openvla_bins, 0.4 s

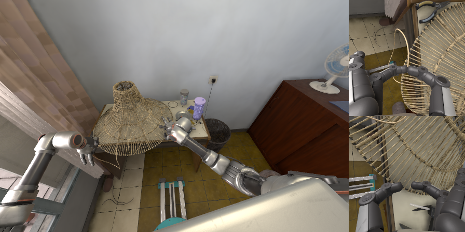R -71 113 840, -52 26 82, -1 -96 29, 16, tips 0 -18 129, 23 102 130, 0 16 131, -23 102 130. L -490 204 728, -9 42 90, 16 -89 43, 0, tips 0 10 129, 23 -91 138, 0 -5 132, -23 -91 138. Base. Head -14 45. Camera 740, 0 -71 -71

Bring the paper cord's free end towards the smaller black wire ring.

128 128 128 128 128 128 33 128 128 128 128 128 128 128 128 128 128 128 128 128 128 128 128 128 128 53 128 143 129 128 120 121 128 108 130 128 120 121 128 128 128 128 128
